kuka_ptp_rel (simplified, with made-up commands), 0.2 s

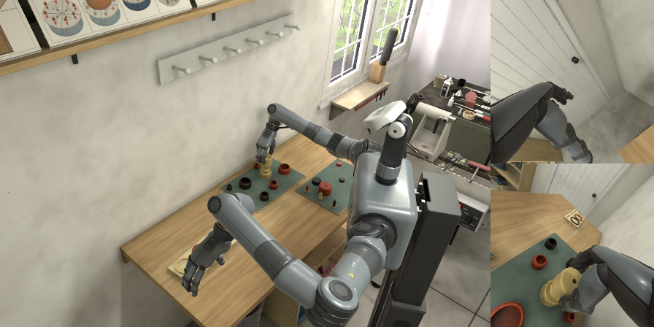R joints 21 57 10 62 85 -97 -83, 503 -554 996, 1 0 -100, 40 92 0, 51, tips 17 13 123, 27 80 124, 6 81 124, -14 43 57. L joints 76 96 -59 113 -108 97 -92, 507 339 1230, 0 -1 -100, -56 -83 1, 96, tips 17 13 122, 29 -106 123, 6 -107 125, -18 -107 121. Torso joints 774. Camera 236 1043 2169, 18 -78 -60, -97 -24 2

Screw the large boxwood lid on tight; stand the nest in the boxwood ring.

R: PTP_REL {A1 0.06, A2 -1.12, A3 -0.84, A4 -1.84, A5 -0.82, A6 1.40, A7 -1.85}
R: GRIP(36.0)
L: PTP_REL {A1 0.00, A2 -0.07, A3 -0.02, A4 -0.08, A5 -0.03, A6 0.00, A7 -0.02}
